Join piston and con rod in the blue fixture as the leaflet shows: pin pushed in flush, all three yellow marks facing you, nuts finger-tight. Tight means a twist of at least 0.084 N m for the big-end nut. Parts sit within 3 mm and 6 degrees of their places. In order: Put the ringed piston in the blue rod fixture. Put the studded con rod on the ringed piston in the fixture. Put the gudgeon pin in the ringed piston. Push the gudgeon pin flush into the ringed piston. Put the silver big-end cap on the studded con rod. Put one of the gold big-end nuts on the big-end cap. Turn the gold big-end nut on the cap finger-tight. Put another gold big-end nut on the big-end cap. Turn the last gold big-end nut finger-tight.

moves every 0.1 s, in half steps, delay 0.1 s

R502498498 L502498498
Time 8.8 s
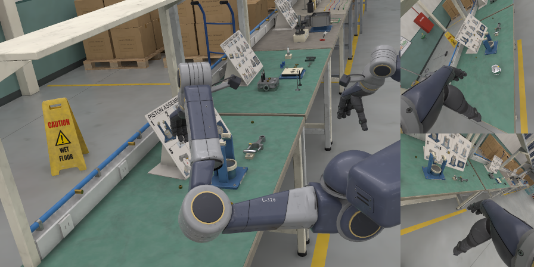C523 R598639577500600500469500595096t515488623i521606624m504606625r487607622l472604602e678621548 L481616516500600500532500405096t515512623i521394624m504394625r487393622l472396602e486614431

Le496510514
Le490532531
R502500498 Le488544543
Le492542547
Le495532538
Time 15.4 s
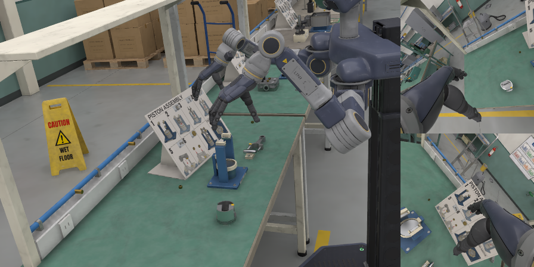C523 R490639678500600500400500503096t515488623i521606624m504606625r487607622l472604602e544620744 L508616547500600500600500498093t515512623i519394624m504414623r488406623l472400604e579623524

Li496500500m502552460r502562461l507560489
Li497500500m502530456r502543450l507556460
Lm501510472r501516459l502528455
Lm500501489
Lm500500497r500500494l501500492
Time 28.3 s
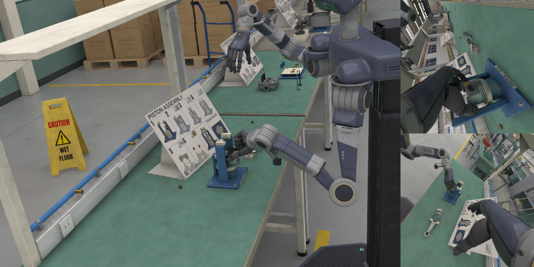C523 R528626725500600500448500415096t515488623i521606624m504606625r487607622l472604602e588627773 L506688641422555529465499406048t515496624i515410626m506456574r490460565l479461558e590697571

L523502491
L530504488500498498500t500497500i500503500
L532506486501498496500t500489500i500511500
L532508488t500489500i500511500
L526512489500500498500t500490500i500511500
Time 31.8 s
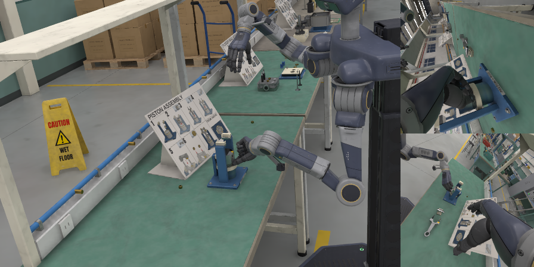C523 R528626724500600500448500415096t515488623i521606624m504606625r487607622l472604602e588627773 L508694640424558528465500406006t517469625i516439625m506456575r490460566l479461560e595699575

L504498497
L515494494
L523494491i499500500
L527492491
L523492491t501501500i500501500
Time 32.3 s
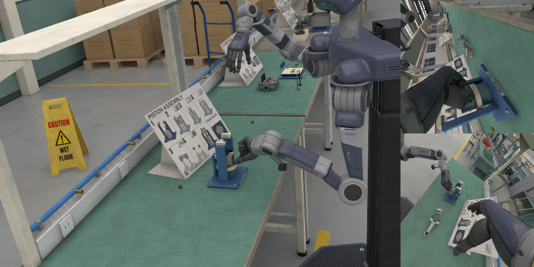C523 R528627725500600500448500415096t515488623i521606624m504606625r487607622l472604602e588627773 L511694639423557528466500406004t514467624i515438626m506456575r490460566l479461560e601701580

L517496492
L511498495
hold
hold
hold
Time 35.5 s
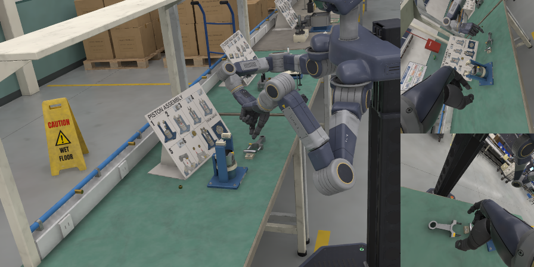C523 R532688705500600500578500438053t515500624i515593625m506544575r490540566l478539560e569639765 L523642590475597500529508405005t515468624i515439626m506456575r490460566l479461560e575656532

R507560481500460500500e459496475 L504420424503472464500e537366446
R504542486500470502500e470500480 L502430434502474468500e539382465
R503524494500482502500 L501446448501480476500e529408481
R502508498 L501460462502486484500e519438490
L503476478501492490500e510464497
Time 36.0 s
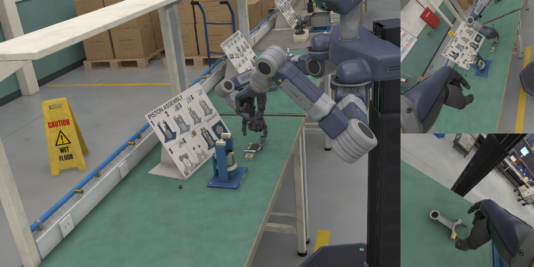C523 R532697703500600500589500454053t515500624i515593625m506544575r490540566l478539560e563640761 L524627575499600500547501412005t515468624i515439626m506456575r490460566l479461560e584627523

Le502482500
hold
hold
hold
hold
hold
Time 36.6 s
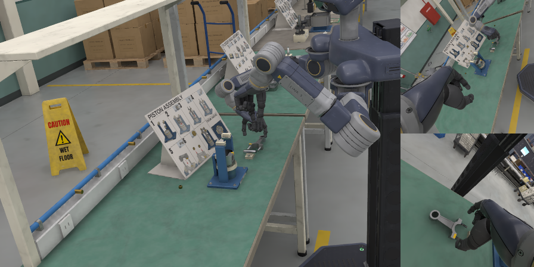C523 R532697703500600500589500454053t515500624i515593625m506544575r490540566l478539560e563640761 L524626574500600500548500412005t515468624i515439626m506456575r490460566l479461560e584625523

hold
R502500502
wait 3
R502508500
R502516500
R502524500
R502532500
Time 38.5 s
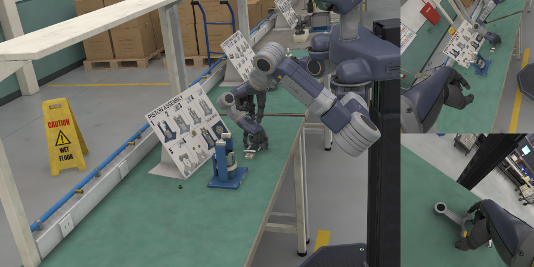C523 R532711703500600500589500454049t515503624i515590625m506544575r490540566l478539560e563647759 L524626574500600500548500412005t515468624i515439626m506456575r490460566l479461560e585625523

Ri500487500
Rt500512500i500489500
Rt500503500i500495500
Rt501512499i501487499m500500497r500501498l501501498
Rt501521498i502478497r500500497
Rt501524497i502476497m500500497r500500497l501501497
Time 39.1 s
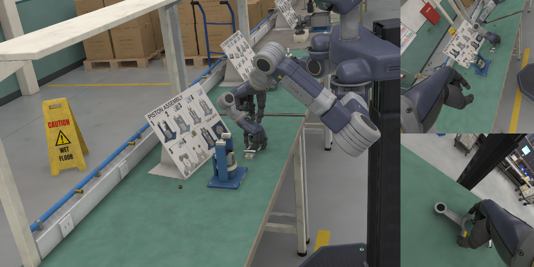C523 R532711703500600500589500454039t515509624i515583625m506544572r490540565l479539558e563647759 L524626574500600500548500412005t515468624i515439626m506456575r490460566l479461560e585625523

Rt501525497i502475496m500500497r500500497
Rm500500497r500500497l500500498
Rm500500497r500500497l500500498
Rm500500497r500500497l500500498
hold
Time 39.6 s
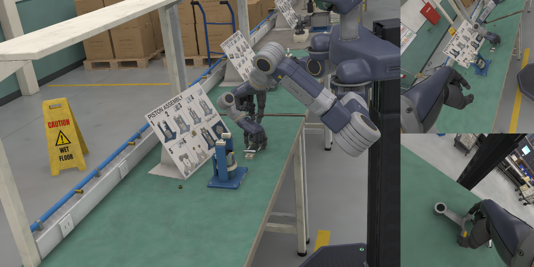C523 R532711703500600500589500454039t515509624i515582625m506544567r490540560l479540554e563647759 L524626574500600500548500412005t515468624i515439626m506456575r490460566l479461560e585625523

Rm500500497r500501497l500501498
R502492500
R500482500m500500497l500501498
R499468496497502506500m500501498r500501498l500501498
R498456488496508512500e507480511
R493442477493516521500e520476521
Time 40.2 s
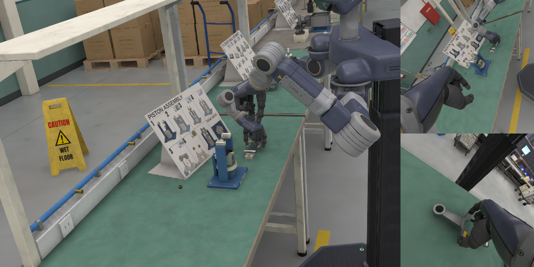C523 R531706702497600499588502453039t514509624i515582625m506545563r490541557l478542551e564644761 L524626574500600500548500412005t515468624i515439626m506456575r490460566l479461560e585625523

R488428466488522531500r499502499e529480524
R484422456483528538500e537488525
R481420447480532544500e539492523
R479420443480534548500e536496519
R479420443481534550500e526492513
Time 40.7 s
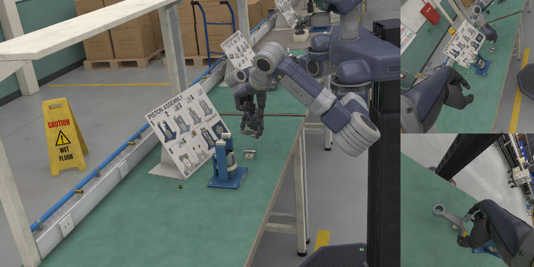C523 R525686690463592491569521431039t515509624i515582625m506545563r490543556l478542551e574640767 L524626574500600500548500412005t515468624i515439626m506456575r490460566l479461560e585625523

R477422443481534550500e517492510
R477422443480534548500e505490505
R477422443480534548500
R475422440479534550500
R476424438479534550500
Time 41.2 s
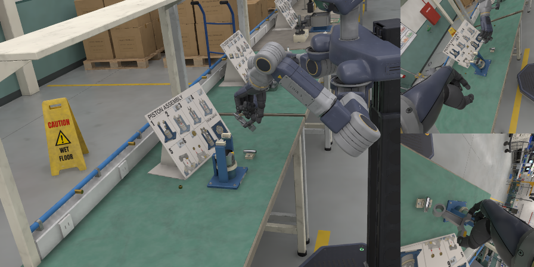C523 R517664674424565496530531410039t515509624i515582625m506545563r490543556l478542551e573636767 L524626574500600500548500412005t515468624i515439626m506456575r490460566l479461560e584625523

R476426436481534550500
R472432434481534550500
R468440431479534550500
R467456429480532548500
R465472427482532546500
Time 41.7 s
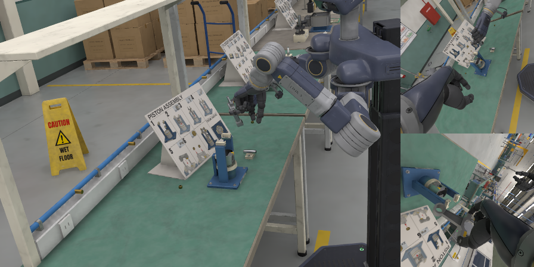C523 R507644655404522518485515402039t515509624i515582625m506545563r490543556l478542551e547640746 L524626574500600500548500412005t515468624i515439626m506456575r490460566l479461560e584625523

R466498431485528540500
R471522442490524533500 L504498502
R483544461495516522500
R492556483496508512500
R496558498
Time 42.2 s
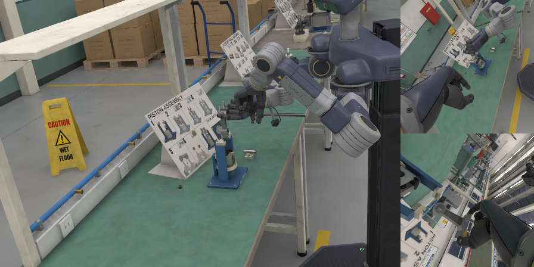C523 R500648643406501534466501406039t515509624i515582625m506545563r490543556l478542551e538651724 L524627574500600500548500412005t515468624i515439626m506456575r490460566l479461560e584625523

R498556502e508518503
R500544502
R500530502
R500516502
hold
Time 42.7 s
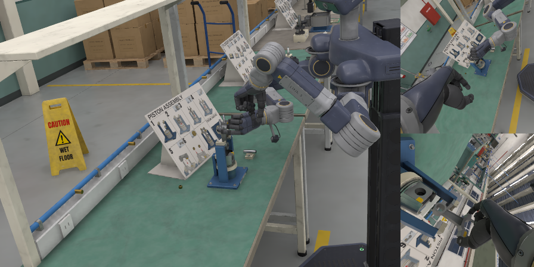C523 R499660643406500534466500406039t515509624i515582625m506545563r490543556l478542551e540655725 L524626574500600500548500412005t515468624i515439626m506456575r490460566l479461560e584625523

hold
hold
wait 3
R503496504
R503496504500500502500
hold
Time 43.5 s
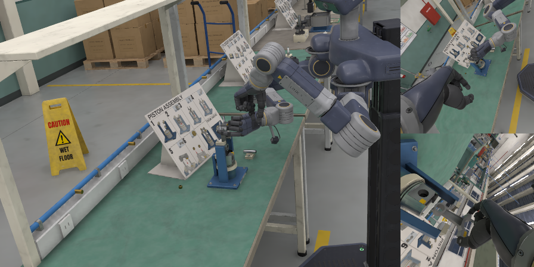C523 R499660643406500534466500406039t515509624i515582625m506545563r490543556l478542551e540655725 L524626574500600500548500412005t515468624i515439626m506456575r490460566l479461560e584625523

hold
hold
R500502502
R499504504
R501506504
R501508504
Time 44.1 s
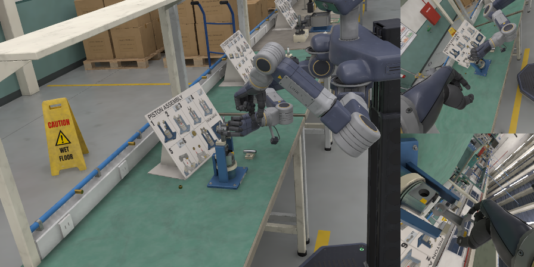C523 R499661643406500534466500406039t515509624i515582625m506545563r490543556l478542551e540655725 L524626574500600500548500412005t515468624i515439626m506456575r490460566l479461560e584625523

R502510502
R502510502
R502510500
R502510502
R502510502
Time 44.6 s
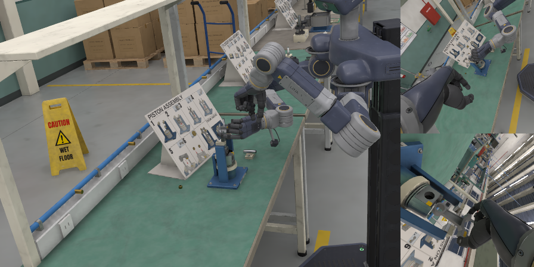C523 R499664643406500534466500406039t515509624i515582625m506545563r490543556l478542551e541656726 L524626574500600500548500412005t515468624i515439626m506456575r490460566l479461560e584625523

R502508502
R504508502
R504510502
R502510502
R502508502
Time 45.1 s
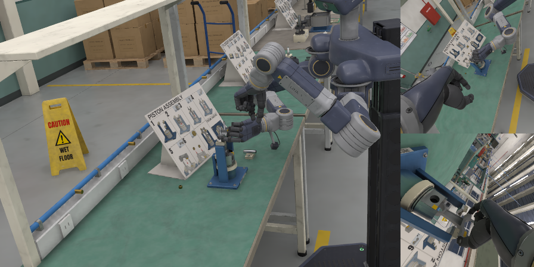C523 R499667643406500534466500406039t515509624i515582625m506545563r490543556l478542551e542658726 L524626574500600500548500412005t515468624i515439626m506456575r490460566l479461560e584625523

R502506502
R502504502t501515499i501485499
Rt500503500i500497500
Rt500499500i500501500
Rt499497500i500502500
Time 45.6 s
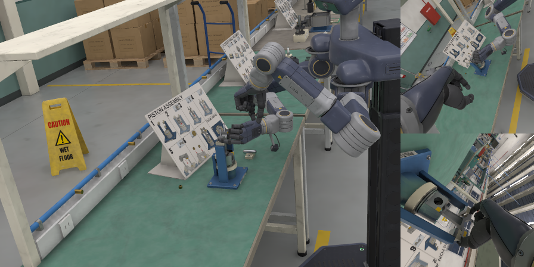C523 R499668643406500534466500406041t516508624i515583625m506545563r490543556l478542551e542658726 L524626574500600500548500412005t515468624i515439626m506456575r490460566l479461560e584625523

Rt499497500i500503500
Rt499495500i500506500m500499502r500499501l500499501
Rt500497500i500506500m500499505r500499502
Ri500505500m500498507r500498506l501498505
Ri500501500m500499507r500499504l501499503
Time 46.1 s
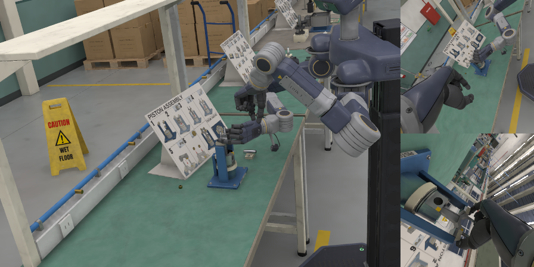C523 R499668643406500534466500406049t515503625i515590625m506544567r490542557l478541552e542658726 L524626574500600500548500412005t515468624i515439626m506456575r490460566l479461560e584625523

Rm500500505l501499506
Ri500499500m500501504r500498503
Rr500498504l500499504
Rm500500501l500500502
R506498501r500500502 L503502508t500507501i499493500
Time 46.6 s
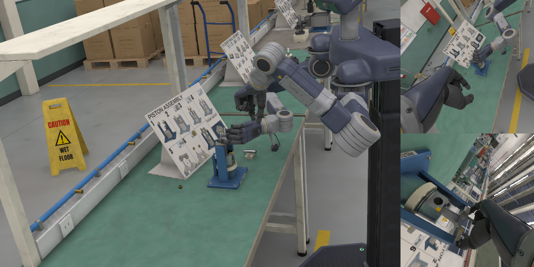C523 R499668643406500534466500406049t515503625i515591625m506544574r490539564l478539559e542658726 L524626574500600500548500412005t515468624i515439626m506456575r490460566l479461560e584625523

R512496498r500501501 L505512523499504504500t500510501i499490500
R521492495r500501501 L509526541499508508500t500508500i500491500
R529488494500500498500r500501501e494500481 L512540564498514512500e492530503
R538482499499502496500e494500483 L514552582498518514500e487536504
R543474512495502489500 L516562597500522518500e483544508
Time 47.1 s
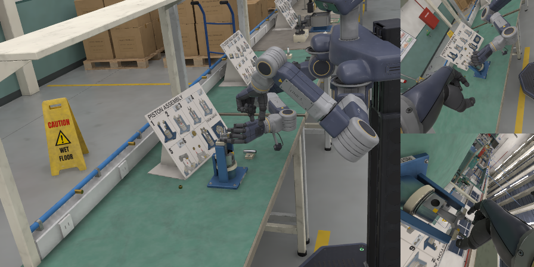C523 R504667642406501534466500406049t515503625i515590625m506544574r490540566l478539560e541659723 L525634585493600499541502409019t515477624i515429626m506456575r490460566l479461560e583632523

R540466531490502481500 L517566603499522520500
R533456559484504470500 L517568607499522520500
R528450582481506461500 L517568607499524520500
R522448598480506455500 L517566605499524520500e461534521
R519448601478506453500 L515564601499522520500
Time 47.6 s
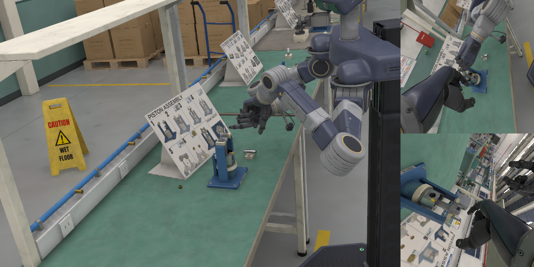C523 R513657656411530535462498407049t515503625i515590625m506544574r490540566l478539560e547659735 L529652613476597502519506402019t515477624i515429626m506456575r490460566l479461560e573643528

R520450599478506453500 L516562595500522518500
R520452595478504455500e545490560 L514562593500520518500
R518450597478506453500 L514564593500520518500
R517448603476506451500e541474556 L514564597500522518500
R517448605476506449500e557450576 L515568601499522520500
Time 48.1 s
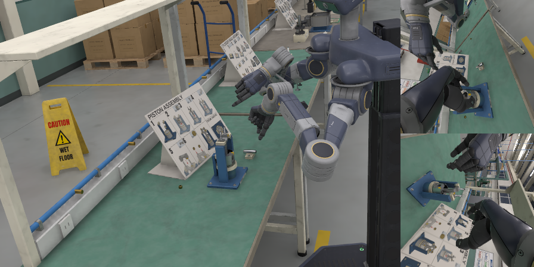C523 R519644685439574527456496410049t515503625i515590625m506544574r490540566l478539560e559656752 L532671641460591508496507400019t515477624i515429626m506456575r490460566l479461560e559650539

R518448609477506447500e577428589 L515570603499524520500
R518446611475506446500e583428577 L515570603497524520500
R518446611474506448500e587424564 L515570601497522522500
R515452601476506451500e580416549 L514568595499522520500
R513458588479506457500e568418533 L511562584500520516500
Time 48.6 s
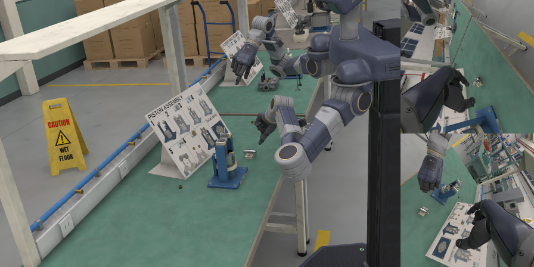C523 R525632712477597511451498413049t515503625i515590625m506544574r490540566l478539560e582636771 L536688667448584516476503403019t515477624i515429626m506456575r490460566l479461560e545661561

R510468566484504468500e548434518 L508548564500514514500
R508478545489502478500e533452510 L505532543501510510500e495514526
R505488523496502487500e518470504 L501518522499506506500e493506519
hold
hold
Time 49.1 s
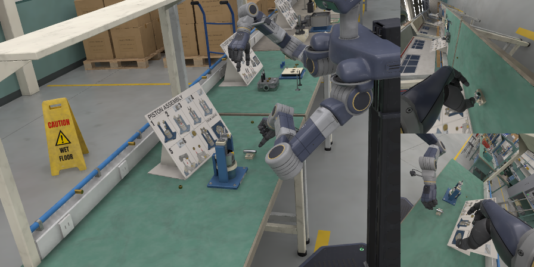C523 R528626725500600500448500415049t515503625i515590625m506544574r490540566l478539560e590625774 L537697680442579521465499406019t515477624i515429626m506456575r490460566l479461560e543665570

hold
hold
hold
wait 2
R503500494 L501500496
hold
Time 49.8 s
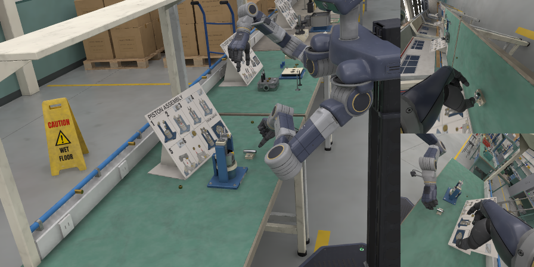C523 R528626725500600500448500415049t515503625i515590625m506544574r490540566l478539560e590625774 L537697680442579521465499406019t515477624i515429626m506456575r490460566l479461560e543665570

R501498494
L502498498
hold
hold
L498502500
L494508501
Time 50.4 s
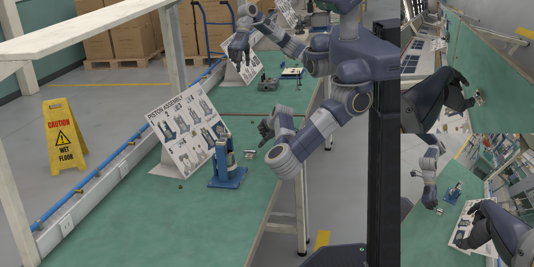C523 R527626724500600500448500415049t515503625i515590625m506544574r490540566l478539560e590625774 L537697680442579521465499406019t515477624i515429626m506456575r490460566l479461560e543664570

L490514503502500500500
L485520504
L483526504
L481528506
L483524506
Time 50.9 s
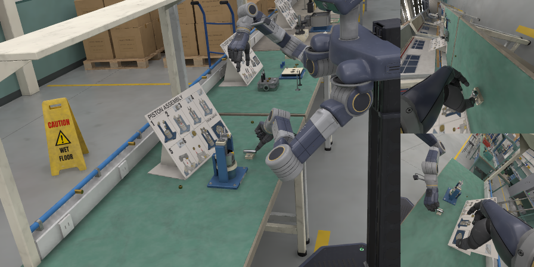C523 R527626724500600500448500415049t515503625i515590625m506544574r490540566l478539560e590625774 L533703681442579521465500406019t515477624i515429626m506456575r490460566l479461560e544666570

L486520502
L490514501
L494510501
hold
hold
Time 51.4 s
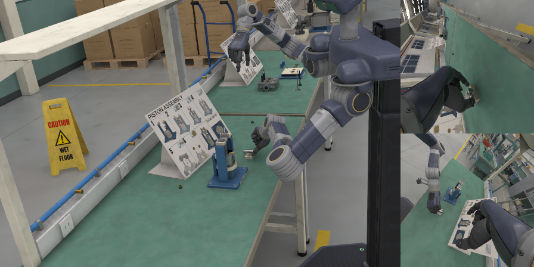C523 R527626724500600500448500415049t515503625i515590625m506544574r490540566l478539560e590625774 L529707683442579521465500406019t515477624i515429626m506456575r490460566l479461560e544667571

Lt500499500i499501500
Lt500495500i499506500
Li500506500
Lt500496500i500507500
Lt500496500i501506500
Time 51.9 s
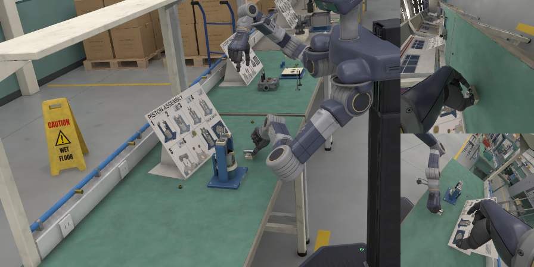C523 R527626724500600500448500415049t515503625i515590625m506544574r490540566l478539560e590625774 L529707683442579521465500406011t515472624i515435626m506457574r490460566l479461560e544667571

Li501506500
Lt500496500i501506500
Lt500496500i500502499
Lt500499500i500504499
Lt500495498i501509497m500500499r500500499l500500499
